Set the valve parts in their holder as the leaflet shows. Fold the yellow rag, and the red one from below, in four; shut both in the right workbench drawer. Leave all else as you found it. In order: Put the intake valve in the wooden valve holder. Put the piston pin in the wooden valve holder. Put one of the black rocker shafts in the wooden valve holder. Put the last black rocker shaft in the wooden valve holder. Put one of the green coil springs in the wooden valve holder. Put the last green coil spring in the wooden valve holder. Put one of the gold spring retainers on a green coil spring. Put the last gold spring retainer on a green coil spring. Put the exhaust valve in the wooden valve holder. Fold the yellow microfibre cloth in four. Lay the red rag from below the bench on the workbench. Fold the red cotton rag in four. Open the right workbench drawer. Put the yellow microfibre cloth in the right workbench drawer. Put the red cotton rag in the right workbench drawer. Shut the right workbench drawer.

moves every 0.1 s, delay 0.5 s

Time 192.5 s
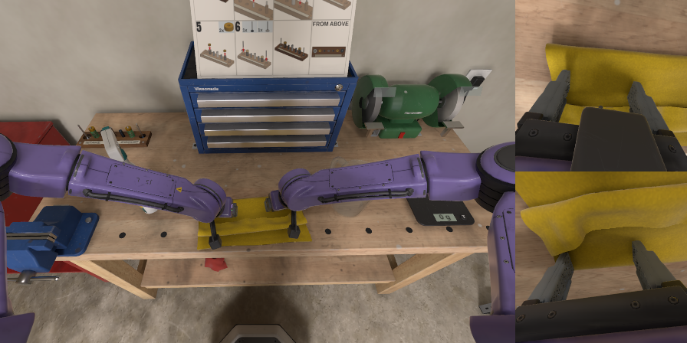C552 R517659342491593537403500477079e594569300 L472659335500593537600500498079e404560299 E500552

R501500494500501500500 L500500495
R501500489500502500500 L501500491
R501499486500503500500 L501499487
R501499483500504500500 L501499485
R502499483500504500500 L501499484
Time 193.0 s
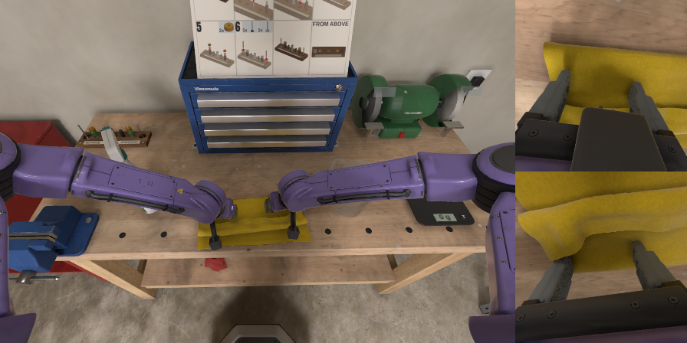C552 R517660342491593537403500477079e594570301 L472660335500593537600500498079e405560299 E500552

R502500483499504500500 L501500484e497502499
R502501483499504500500 L502500485
R501501485499504500500 L502500486500500499500
R501500486500503500500 L501500488
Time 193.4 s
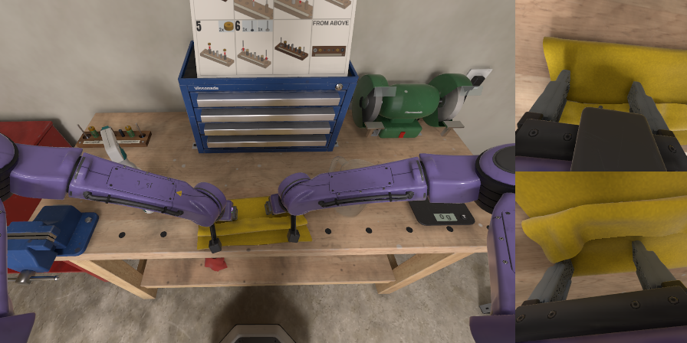C552 R518659338492593537402500480079e594569300 L472659332500593537600500498079e404560299 E500552

R500500490500503500500 L500500490
R501500492e500501500 L500500493
Re502503499 L500500496
hold
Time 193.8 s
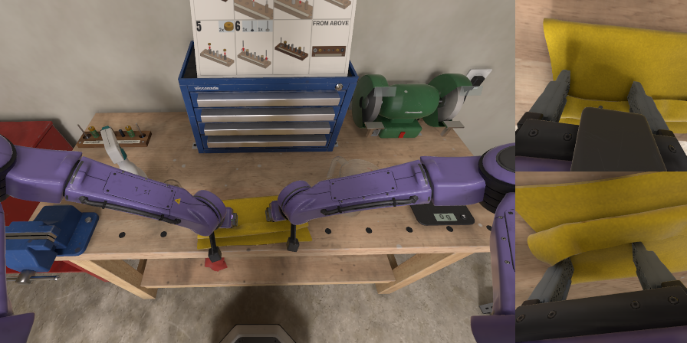C552 R518659333494593537401500484079e595569300 L472659327500593537600500498079e404560298 E500552

hold
hold
hold
hold
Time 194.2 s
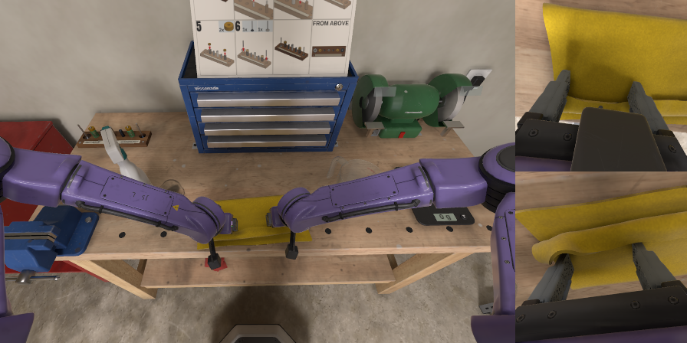C552 R518659330495593537401500487079e595569300 L472659324501593537600499498079e403560298 E500552

hold
R500500497500501500500 L501500498
R500500494500502500500 L501500495
R501499489500503499500 L501500490
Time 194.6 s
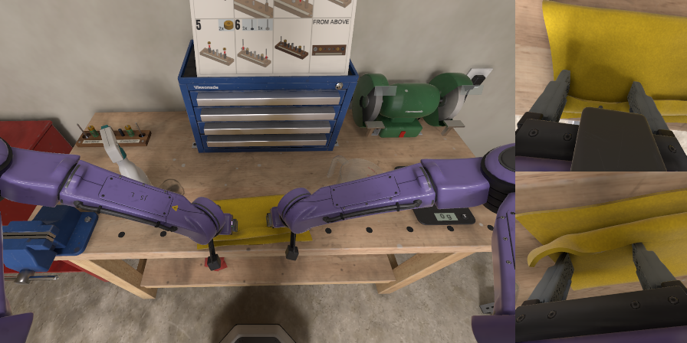C552 R519658329495593537401500487079e595569300 L472658324501593537600499498079e403560298 E500552

R501499486500504499500 L501500487501500501500
R501499484500505500500 L501500485
R501500484501505500500 L501500485
R501500485500505500500 L501500487
R501501487500504500500 L501500488
R501500490500503500500 L501500491
